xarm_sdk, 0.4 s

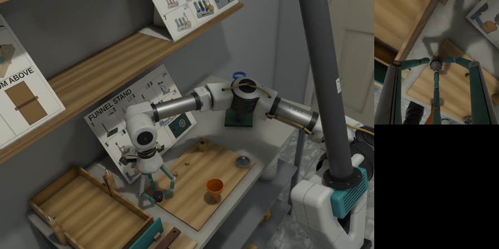R 563 272 39, 0 0 -100, 26 -97 1, 44, tips 0 -28 199, 25 14 200, -24 14 199. Base. Camera -93 604 925, 62 -47 -64, -67 -74 -10
arm.set_servo_cartesian([562.7, 272.0, 39.1, 179.7, -0.1, 15.1])
arm.set_gripper_position(212)
arm.move_thumb(0.0, -28.3, 199.0)
arm.move_index(24.6, 14.0, 199.6)
arm.move_middle(-24.5, 13.8, 199.3)
base.move(0.0, 0.0, 0.0)

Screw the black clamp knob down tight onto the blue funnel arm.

arm.set_servo_cartesian([562.2, 272.0, 36.1, 179.8, -0.1, 15.1])
arm.set_gripper_position(183)
arm.move_thumb(0.0, -24.3, 199.0)
arm.move_index(19.6, 12.0, 199.6)
arm.move_middle(-20.5, 11.9, 199.3)
